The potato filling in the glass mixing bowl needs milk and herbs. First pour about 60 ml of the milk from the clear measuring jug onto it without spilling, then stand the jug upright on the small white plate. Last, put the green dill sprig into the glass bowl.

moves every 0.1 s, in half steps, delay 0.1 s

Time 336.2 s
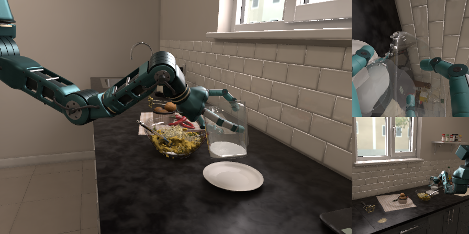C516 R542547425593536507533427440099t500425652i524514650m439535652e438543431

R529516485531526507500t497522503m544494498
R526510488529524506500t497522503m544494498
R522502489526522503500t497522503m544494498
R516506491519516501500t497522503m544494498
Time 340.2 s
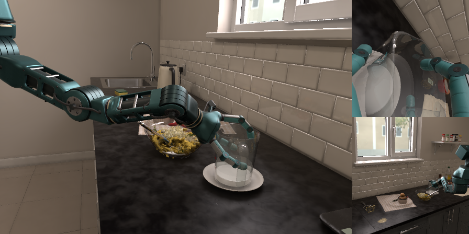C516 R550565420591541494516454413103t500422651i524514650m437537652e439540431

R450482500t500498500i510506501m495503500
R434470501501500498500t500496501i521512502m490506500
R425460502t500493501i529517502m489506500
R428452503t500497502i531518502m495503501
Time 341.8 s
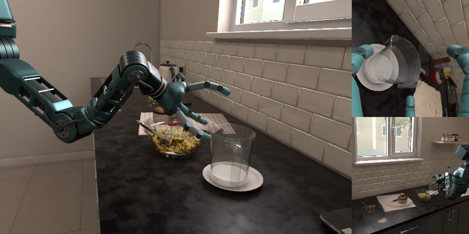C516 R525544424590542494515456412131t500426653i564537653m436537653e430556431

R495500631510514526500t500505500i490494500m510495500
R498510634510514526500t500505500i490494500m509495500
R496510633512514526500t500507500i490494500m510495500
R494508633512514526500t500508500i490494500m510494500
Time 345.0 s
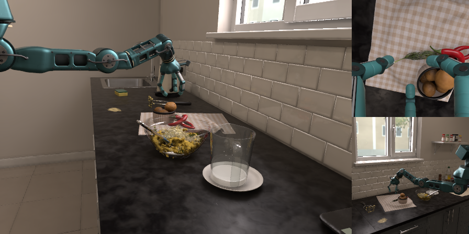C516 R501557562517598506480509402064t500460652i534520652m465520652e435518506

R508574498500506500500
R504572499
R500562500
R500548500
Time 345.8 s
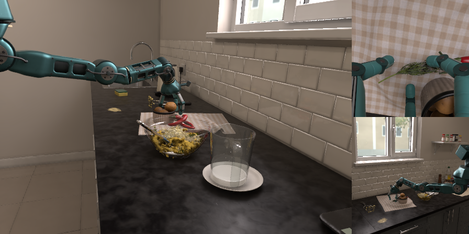C516 R503581562517598505476509403064t500460652i534520652m465520652e434528505

hold
Rm500500501
hold
Rt500502500i498499500m501499501
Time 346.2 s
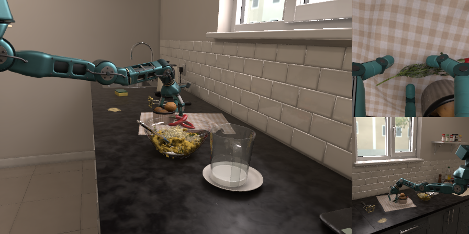C516 R503582562517598505476509403063t500460652i534520652m466520652e434528505

R500504500t500508500i493496500m506496500
Rt500512500i490494500m510494500
Rt500512500i490494500m510494500
Rt500512500i490494500m510494500
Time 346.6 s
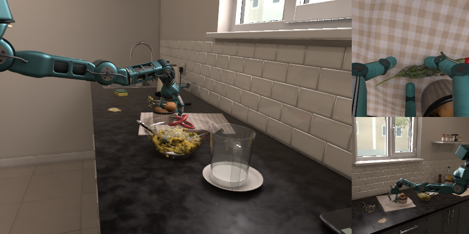C516 R502582562517598505476509403051t500467652i529517652m470517652e433528505

Rt500512500i490494500m510494500
Rt500512500i490494500m510494500
Rt500503500m503499500
Rt500505498i494497498m508495497
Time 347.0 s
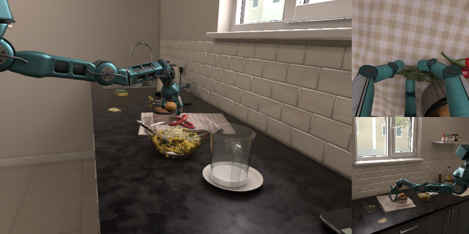C516 R502582562517598505476509403029t500480653i519511653m478513653e433528505

Rt500510496i488493494m515491494
Rt500512495i485492492m518490492
hold
hold
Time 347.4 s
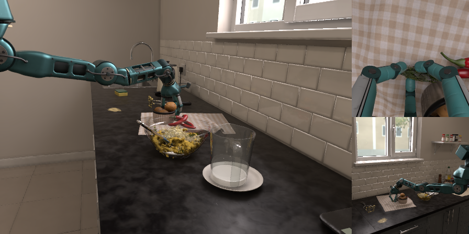C516 R503582562517598505476509403021t500484652i515508652m479512653e433528505

hold
hold
R500504500
hold
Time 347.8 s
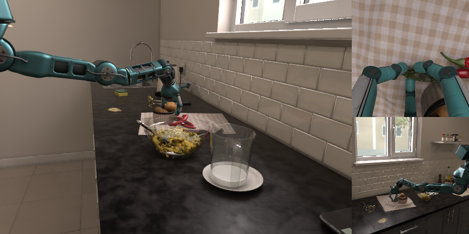C516 R503582562517598505476509403020t500485651i514508652m480512653e433528505

R498506501
hold
hold
hold
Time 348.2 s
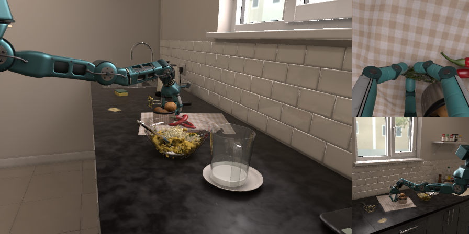C516 R503582562518598505476509403019t500486651i514508651m480512653e433528505

hold
hold
hold
hold
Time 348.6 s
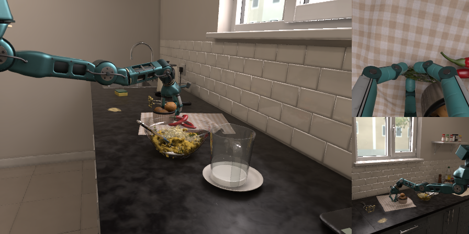C516 R503582562518598505476509403019t500486651i514508651m480512653e433528505

hold
R500504500
R500490500
R498470501
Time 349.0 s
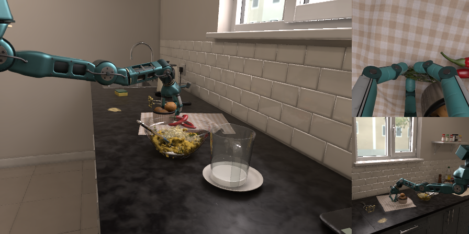C516 R503582562517598505476509403019t500486651i514508651m480512653e434528505

R500448500
R499436498
R499432498
R498438501
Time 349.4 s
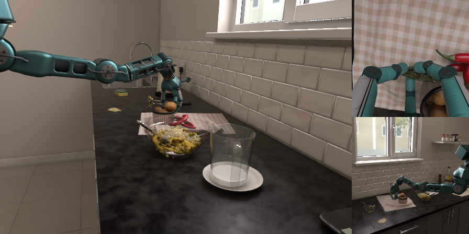C516 R503573562517598505476509403019t500486651i513508651m480512653e434526506

R498462501
R500486500
R500500500
hold
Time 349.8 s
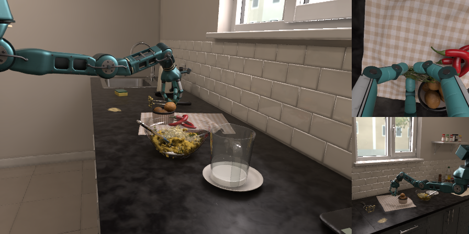C516 R502565562517598505476509403019t500486651i513508651m479512653e434522506

R500494500
R500468500
R501438496
R502418472500502500500
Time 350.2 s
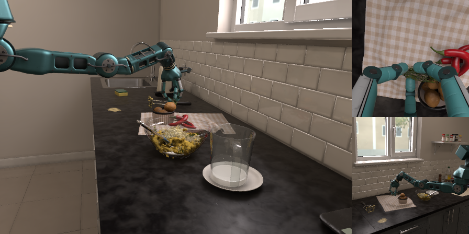C516 R503562562517598505476509403019t500486651i513508651m479512653e435520506

R504416444
R508440410i491496495
R511466384499502502500
R512486371
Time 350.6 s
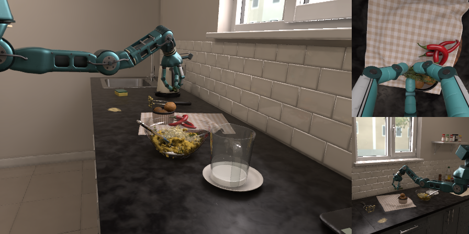C516 R503546551518598505475509403018t500486651i513507651m479512653e437520502

R512494367499502502500
R510500367499502502500
R511502369499504502500
R511508369
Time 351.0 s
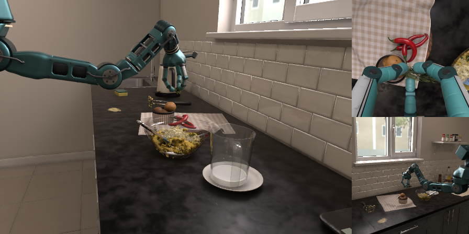C516 R506544524517598505474509404018t500486651i513507651m479512653e442530487

R511512369
R511514369499502502500
R512516371
R512522373500502500500i491496495
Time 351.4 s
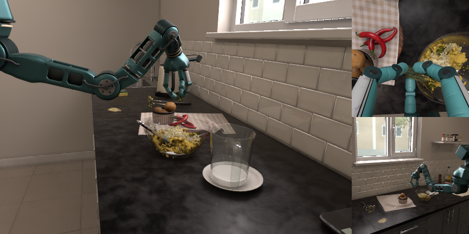C516 R508546497516599504472508404018t500486651i513507651m479512653e445535471

R511530378500502500500i491496495
R509546391499502502500i491496495
R508560410499502502500i491496495
R505570446i491496495
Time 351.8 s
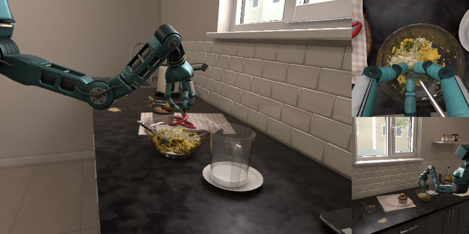C516 R510553471516599504471508405018t500486651i513507651m479512653e444539455

R501568477i491496495
R499556496i490496495
R500542500i490496495
R501534502i490497495
